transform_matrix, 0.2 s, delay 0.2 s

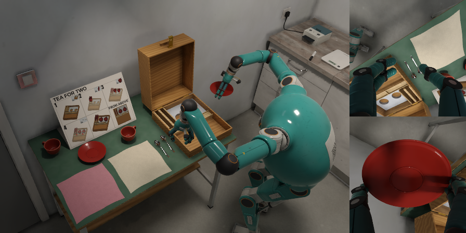R 480 -246 84, 25 3 -97, -11 99 0, 126, tips 0 -83 141, 12 81 142, -12 79 143. L 481 374 214, 12 0 -99, 86 49 11, 45, tips 0 31 146, 12 -30 147, -12 -30 147. Base. Camera 76 1387 1446, 28 -65 -70, -89 -44 5
right matrix: -0.962 -0.106 0.252 0.480 -0.101 0.994 0.031 -0.246 -0.254 0.005 -0.967 0.084; gripper: 0.126; thumb: 0.000 -0.083 0.141; index: 0.012 0.081 0.142; middle: -0.012 0.079 0.143
left matrix: -0.489 0.864 0.120 0.481 0.871 0.492 0.002 0.374 -0.057 0.105 -0.993 0.214; gripper: 0.045; thumb: 0.000 0.031 0.146; index: 0.012 -0.030 0.147; middle: -0.012 -0.030 0.147
base: 0.000 0.000 0.000

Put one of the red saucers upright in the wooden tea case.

right matrix: -0.962 -0.105 0.252 0.480 -0.101 0.994 0.030 -0.246 -0.254 0.004 -0.967 0.084; thumb: 0.000 -0.068 0.147; index: 0.012 0.074 0.145; middle: -0.012 0.061 0.149
left matrix: -0.488 0.864 0.121 0.481 0.871 0.492 0.002 0.374 -0.058 0.107 -0.993 0.214; thumb: 0.000 0.032 0.146; index: 0.012 -0.030 0.146
base: -0.006 0.047 -0.070
